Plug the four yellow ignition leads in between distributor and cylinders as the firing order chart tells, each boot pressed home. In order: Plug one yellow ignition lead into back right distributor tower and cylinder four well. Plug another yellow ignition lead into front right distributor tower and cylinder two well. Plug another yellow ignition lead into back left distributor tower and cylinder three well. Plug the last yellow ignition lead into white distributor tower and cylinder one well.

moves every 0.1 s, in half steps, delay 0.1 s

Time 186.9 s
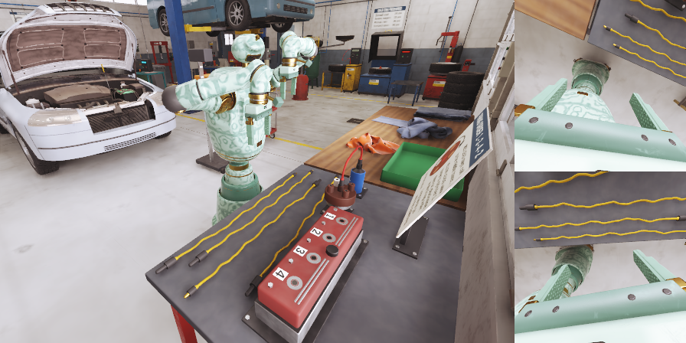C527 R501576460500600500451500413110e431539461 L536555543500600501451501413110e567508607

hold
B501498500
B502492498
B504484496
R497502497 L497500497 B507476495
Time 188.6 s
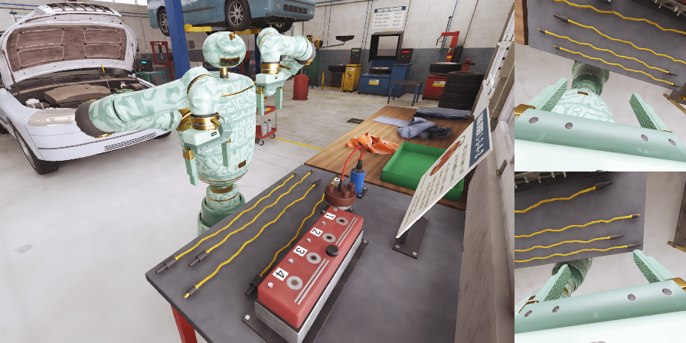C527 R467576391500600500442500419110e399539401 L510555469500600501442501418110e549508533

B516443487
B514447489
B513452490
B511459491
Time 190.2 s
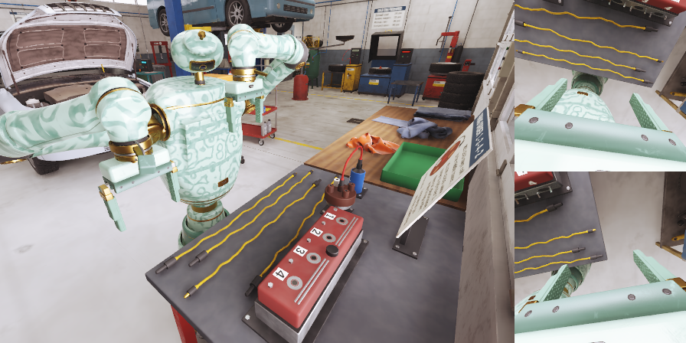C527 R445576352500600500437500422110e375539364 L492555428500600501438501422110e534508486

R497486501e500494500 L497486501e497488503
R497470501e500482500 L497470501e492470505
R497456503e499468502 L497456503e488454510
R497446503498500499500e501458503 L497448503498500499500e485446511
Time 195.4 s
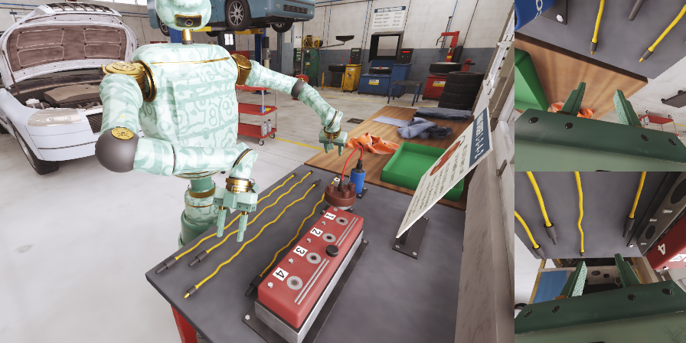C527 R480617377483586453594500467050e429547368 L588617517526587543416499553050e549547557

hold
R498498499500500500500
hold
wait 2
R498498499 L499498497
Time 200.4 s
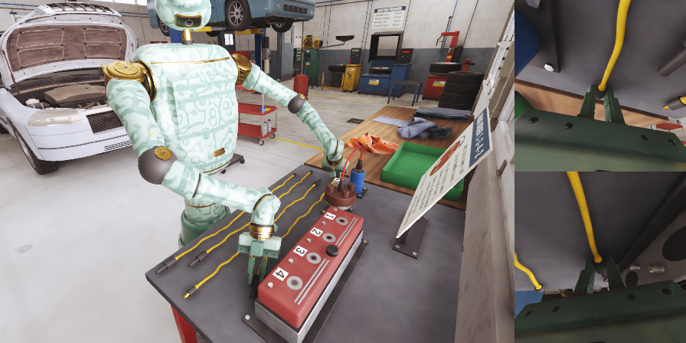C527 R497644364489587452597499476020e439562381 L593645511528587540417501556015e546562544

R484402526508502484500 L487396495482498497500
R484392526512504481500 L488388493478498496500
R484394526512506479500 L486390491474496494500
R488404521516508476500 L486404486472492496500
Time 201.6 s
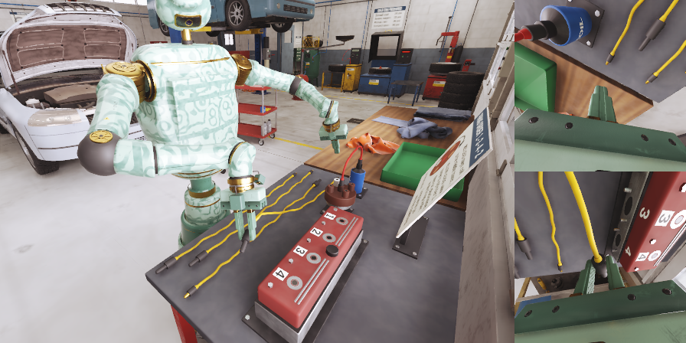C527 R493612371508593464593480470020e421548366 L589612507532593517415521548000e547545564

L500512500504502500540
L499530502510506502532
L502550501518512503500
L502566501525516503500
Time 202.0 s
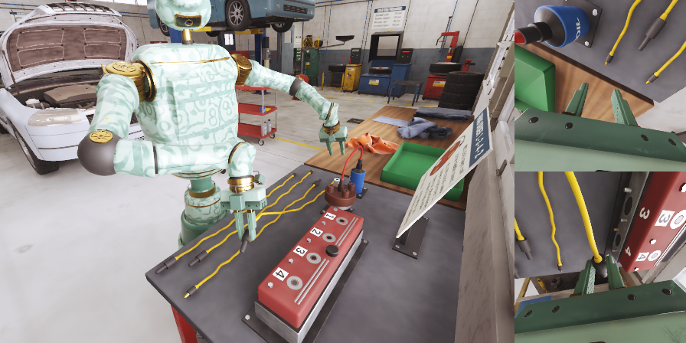C527 R493612371508593464593480470020e421548366 L589615508532593519416519550042e547547563

L502572501526518504500
L500568500525516503500
L500556500521514502500
L500542500516510502500
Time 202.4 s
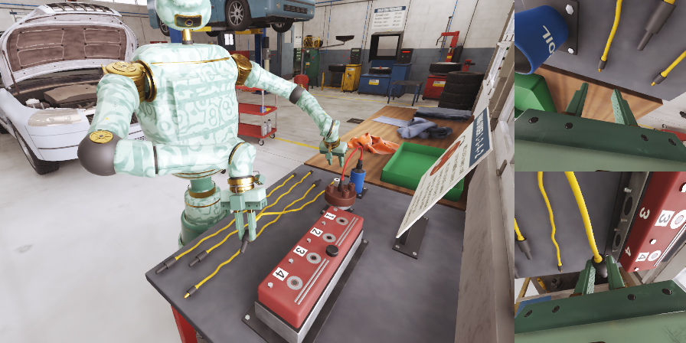C527 R493612371508593464593480470020e421548366 L590629508532589532422506562042e547555553

L500526500510506502500
L500512500504504500500
hold
hold
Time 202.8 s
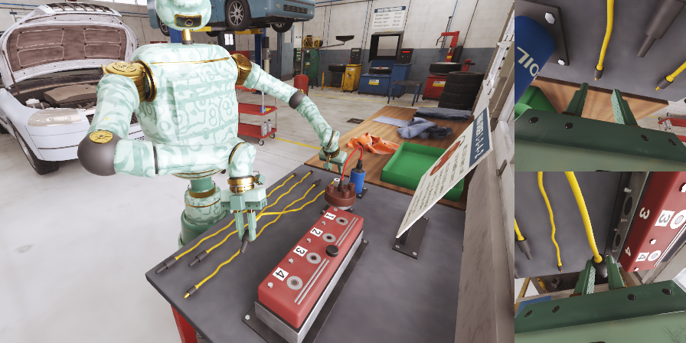C527 R493612371508593464593480470020e421548366 L590636508533587537425500567042e547559548

hold
hold
L499498502
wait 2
L499502502500500500486
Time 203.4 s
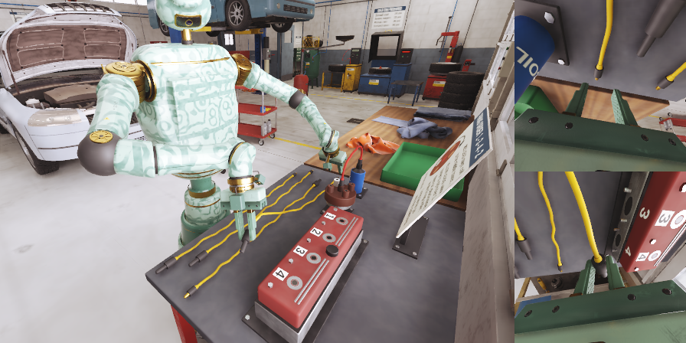C527 R493612371508593464593480470020e421548366 L590635508533587537426500567042e547558549

L503510499500498500500
L504518495
L505528491500498500500
L504534491500498500500
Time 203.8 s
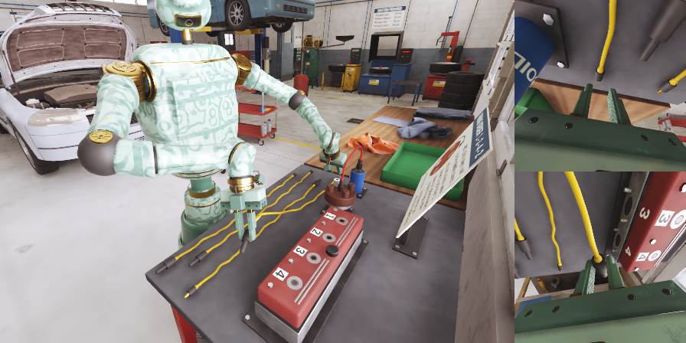C527 R493612371508593464593480470020e421548366 L590638507533587538425500566028e547560547

L502534494
L501530498
L500524500
L500516500
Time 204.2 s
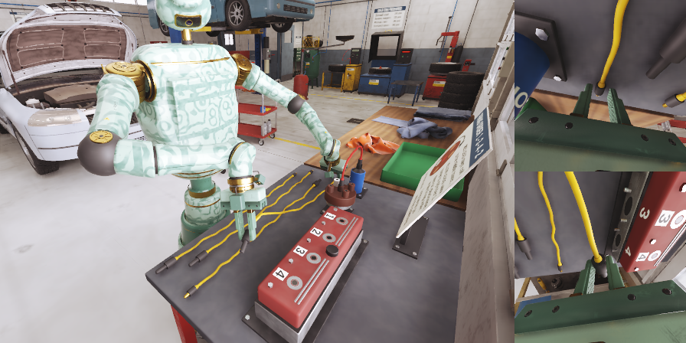C527 R493612371508593464593480470020e421548366 L591645506532587538424499565028e545563543

L500508500
hold
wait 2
L498502499498500499472
hold
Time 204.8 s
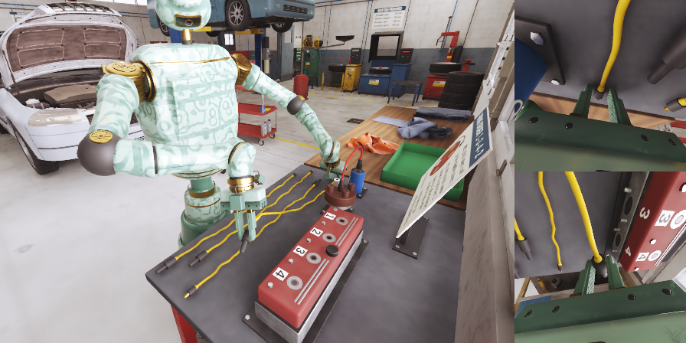C527 R493612371508593464593480470020e421548366 L591647506533586538424499565028e545564542

hold
hold
hold
hold
R501496498502504494500 L499474497494500500500
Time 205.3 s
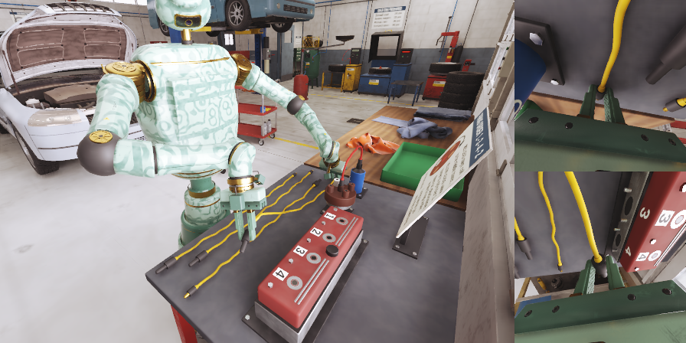C527 R493612371508593464593480470020e421548366 L591647506533587538424500565016e545564542

R504492495506510490500 L495446496488498498500
R502488494510514485500 L493416497484498498500
R503488493512516481500 L487400495481498499500
R504488491512518479500 L486388492477498498500
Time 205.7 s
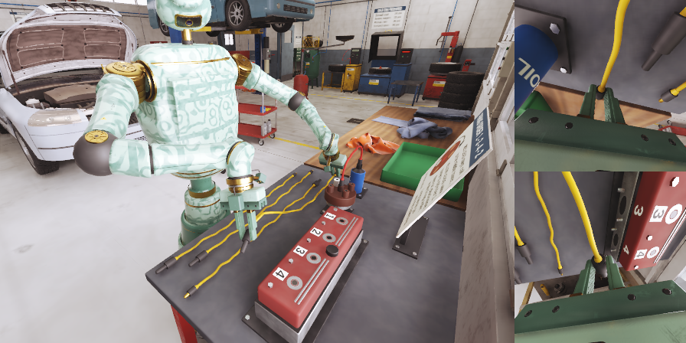C527 R493611370512593467590475463020e419548365 L590637505534589532424506565015e546559549

R504486491512520479500 L486390491475496497500
R504486491512520481500 L485404488471492497500
R504486491512518481500 L485418483467488496500
R505486491512518479500 L486432482465486495500
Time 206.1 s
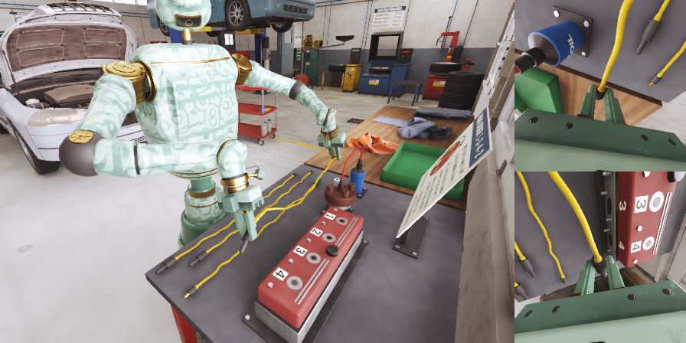C527 R494608368521594473579467449020e413547364 L587616503535592516423519560015e547549561

R504486491510518478500 L486444480465486497500
R504486491510518478500 L487454478465486497500
R504486491512518479500 L489460479465486497500
R506486490512518479500 L489460479465484497500
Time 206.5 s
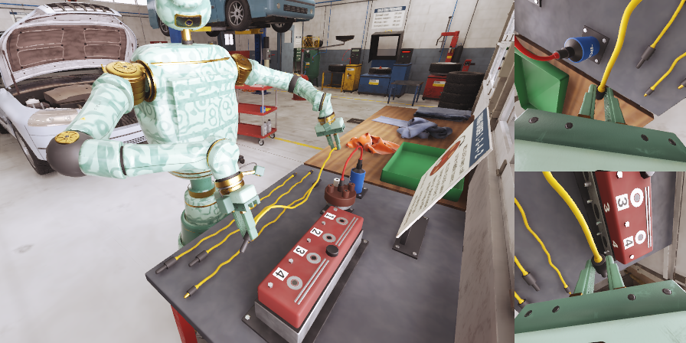C527 R495605366532592477566461436020e407547364 L585604499538592497418535545015e545543569

R504486489512518481500 L487464478465484497500
R504484491512518481500 L485468477467482498500
R504484491512518479500 L482472474467480498500
R506484490512518479500 L481476471468478499500
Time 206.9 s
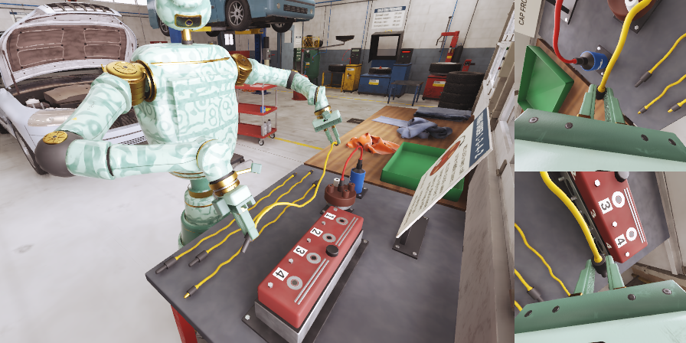C527 R496603364542589480551459424020e402547363 L582596494542588479415546524015e542539575

R504486489512520479500 L479482471470478499500
R504486489512520479500 L479484471470478499500
R504484489512518479500 L479486471470476499500
R504484489512518481500 L478486468470476501500e502506494
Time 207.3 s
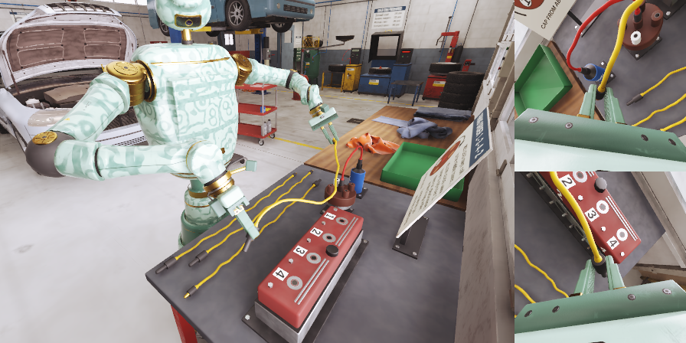C527 R497600361552583481533460414020e397547364 L578592488548582468414550498015e542540576

R504484489510518480500 L477488465470476501500
R504486489510518478500 L478490464472476500500
R504484489512518479500 L477492459472476500500
R502484488512518479500 L474496451471476502500
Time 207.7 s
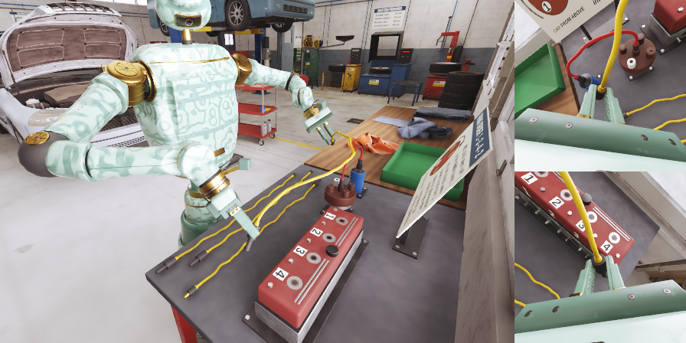C527 R499596359561577480516464408020e393547364 L574590480555574461416547472015e542543574

R502484488512518479500 L472498444471474502500
R502484488512518481500 L469502437471474502500
R505482487512518481500 L468504432474474501500
R505484487510520478500 L468506432473474503500
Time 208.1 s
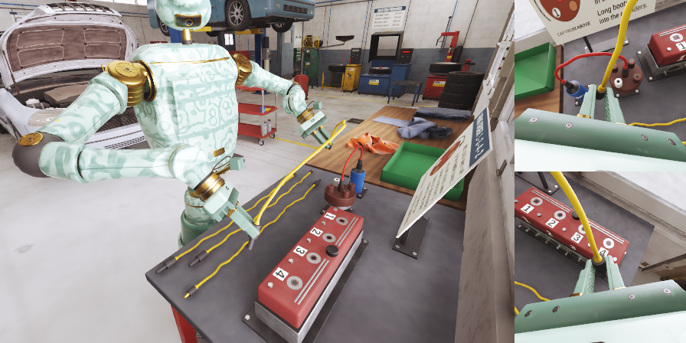C527 R499593356569570478498472404020e389548365 L568590469562566457423538448015e543554564

R505486487510520478500 L468506432473474503500
R505486487510518480500 L470508433473474503500e477566416
R510490485512518481500 L475508432474474501500e472560416
R522502481512518479500 L486514435471474502500e469552424
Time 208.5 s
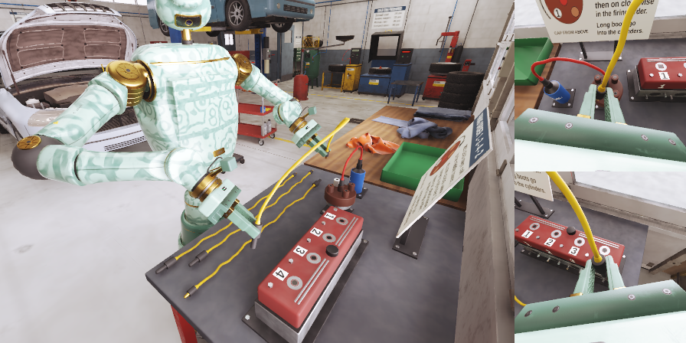C527 R501590353575561474481482404020e387550366 L562591454569558458435525428015e540569547

R534514479510518478500 L501522441471474502500e469540435
R545524477509516482500 L529530453474476501500e481522454
R550530476508516484500 L548536465477480500500e491508469
R544528480507512488500 L552534477481484499500e496502481
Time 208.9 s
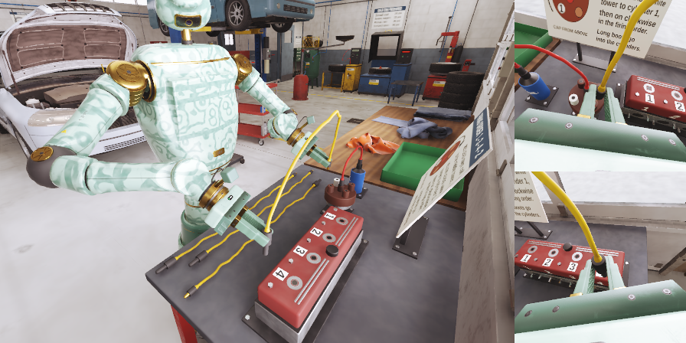C527 R507593349579553469467494406020e391557369 L563596441577551461451509414015e534578533

R533522487504508491500 L541526483485488501500e499500487
R517512494502504494500 L522514493
hold
L501500503
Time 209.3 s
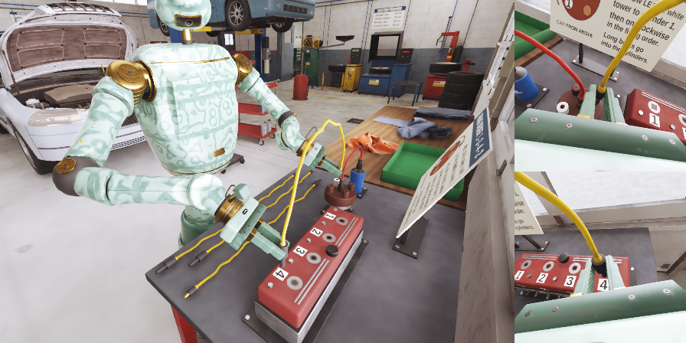C527 R515598346580549466461500408020e398564371 L571602437581547464459500409015e534579529

L500500500500500500500
hold
hold
R508506497 L507506498
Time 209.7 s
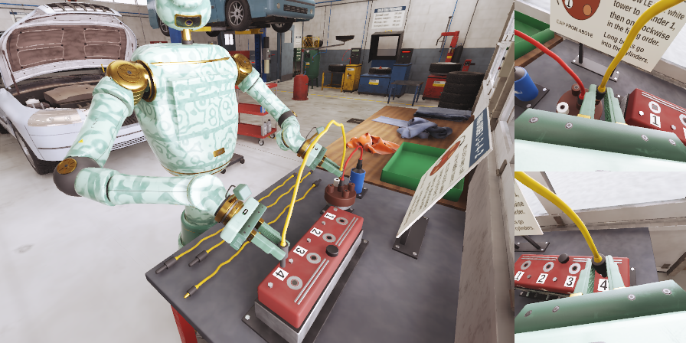C527 R515598346580548466461500408020e398564371 L571602437580547464459500409015e534579529

R518514492 L514514492
R526522489499502502500 L522524487
R528528487 L523528485
R523528492 L520528488500500500500
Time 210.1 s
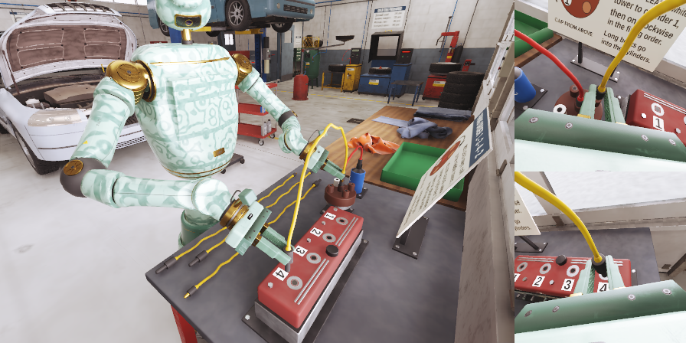C527 R518600344580549465460500408020e402565372 L574605436581547464459500409015e534578528

R515526495 L511526494
R506522496 L503522497
R501518498 L500518500
R497516501 L500516500
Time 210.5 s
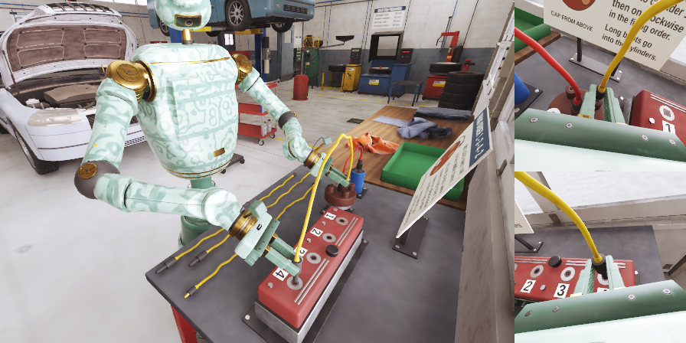C527 R522606342580549465460499408020e407568374 L577611434581547464459500409015e534578526

R499514502502500501500 L499514502
L499510502
R502502501
hold
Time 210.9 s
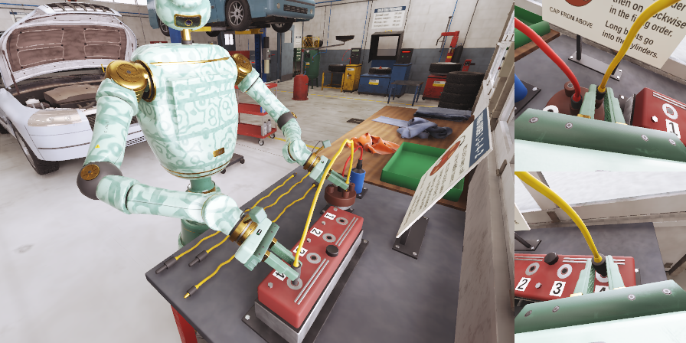C527 R521609342579550465460500408020e407568374 L577613434581546463459500409015e533579525

hold
hold
hold
hold
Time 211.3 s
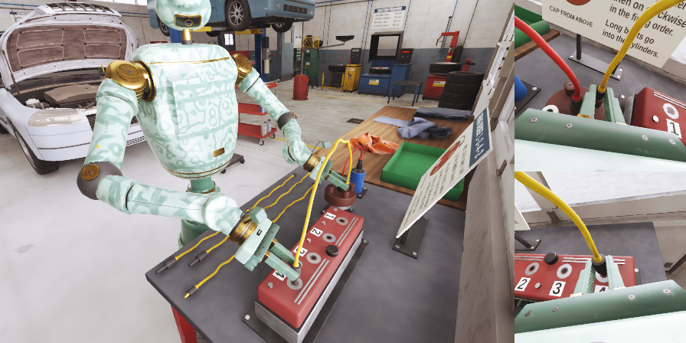C527 R521609342579550465460500408020e407569374 L577613434581546464459500409015e533579525

R500508500 L499508502e505496498
R500516500 L501512503
R502520501 L502516501
R502526501 L502520501
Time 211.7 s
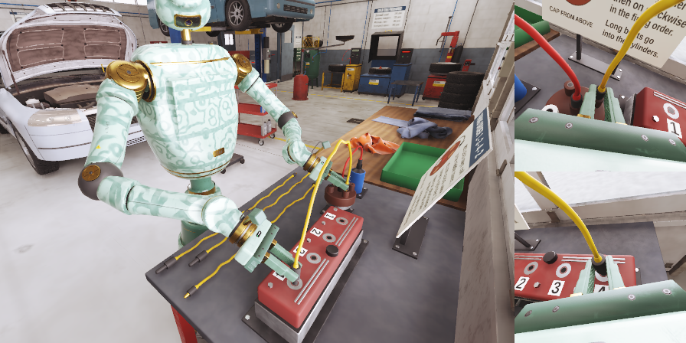C527 R521611342580549465460500408020e408569375 L577613434581546463459500409015e534578525

R502528501 L502524501
R502532501 L502528501
R502540501 L502532501
R502546501 L502536501
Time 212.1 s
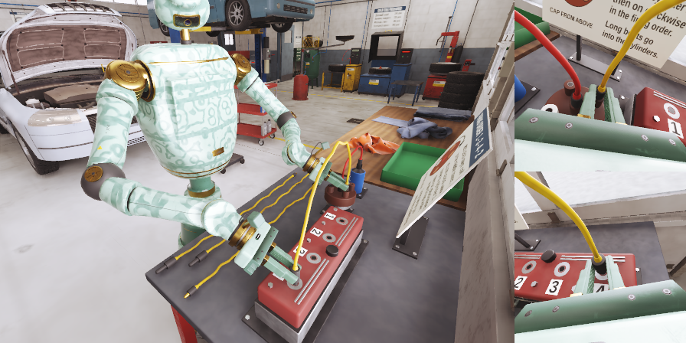C527 R521612342581547465460500408021e408571376 L577614434582544463459499409015e533579525

R501540503
R501522503
R501518503 L502522501
R501514503 L502518501
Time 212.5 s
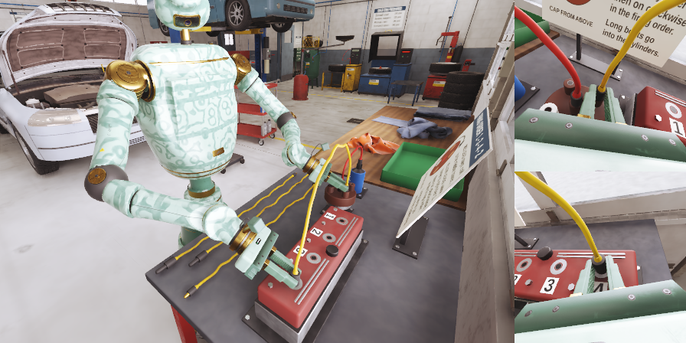C527 R521615342581547464460500409020e409572377 L577615434582544463459500409015e533579525

R501510503 L502512501
R501506503 L502506501
hold
R501504503
